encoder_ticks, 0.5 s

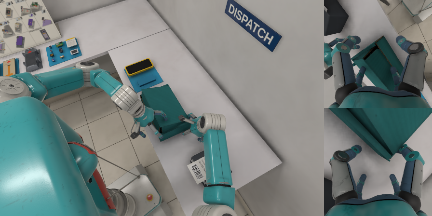R joints 60 18 -55 67 69 -72 61, 529 -12 45, 6 37 -93, 98 -18 -1, 94, tips 0 -54 123, 53 0 123, 0 54 123, -53 0 123. L joints 46 34 -53 125 -131 91 -102, 377 73 111, 26 -29 -92, -96 3 -28, 99, tips 0 57 123, 56 0 123, 0 -55 123, -56 0 123. Torso joints 472. Base. Camera 253 -222 792, 26 44 -86, 81 -58 -6
2734,2253,1423,2806,2830,1234,2740,94,0,-54,123,53,0,123,0,54,123,-53,0,123,2574,2439,1449,3468,558,3084,883,99,0,57,123,56,0,123,0,-55,123,-56,0,123,472,0,0,2048

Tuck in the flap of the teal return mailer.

2735,2252,1422,2806,2829,1234,2739,94,0,-54,123,53,0,123,0,54,123,-54,0,123,2548,2444,1425,3476,531,3067,887,102,0,58,123,57,0,123,0,-58,124,-58,0,123,472,0,0,2048
